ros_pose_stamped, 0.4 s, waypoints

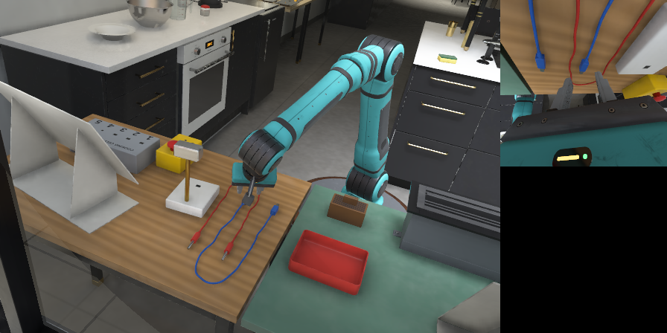R 569 -459 67, -53 -9 -85, 16 -99 0, 42. Base. Camera 1496 -433 713, -85 -3 -52, -10 99 11
pose: {position: {x: 0.5686, y: -0.4595, z: 0.0666}, orientation: {x: 0.957, y: 0.079, z: -0.277, w: 0.022}}
gripper: {position: 0.0423}
base: {forward: 0.0000, left: 0.0000, turn_left: 0.000}

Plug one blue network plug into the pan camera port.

pose: {position: {x: 0.5638, y: -0.4679, z: 0.0547}, orientation: {x: 0.958, y: 0.050, z: -0.283, w: 0.015}}
